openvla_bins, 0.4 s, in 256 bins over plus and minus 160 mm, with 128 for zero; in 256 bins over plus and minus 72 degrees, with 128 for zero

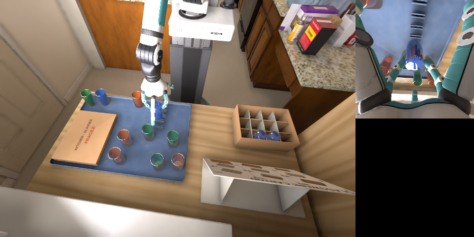R -96 -69 738, -2 58 81, 56 68 -47, 158, tips 0 -118 127, 111 -36 129, 18 25 153, -69 95 129, -30 -9 153. Base. Camera 1552, 2 -56 -83

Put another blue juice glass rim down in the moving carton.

204 127 123 128 128 127 255 128 128 128 128 128 128 128 128 128 128 128 128 128 128 128 128 128 128
